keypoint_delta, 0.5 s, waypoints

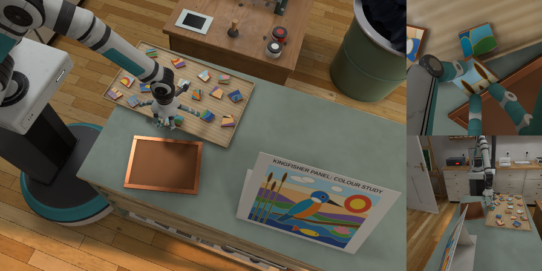R -92 1052 572, 1 100 0, -17 0 -99, 40, tips 0 -27 147, 112 -36 129, 15 24 148, -16 24 149, -112 -36 129. Base. Camera 1113, 4 90 43, 100 -4 0

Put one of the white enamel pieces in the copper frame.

R417507409494499486505499514t500518491i500500500m497488495r503487495l500500500 B500500500
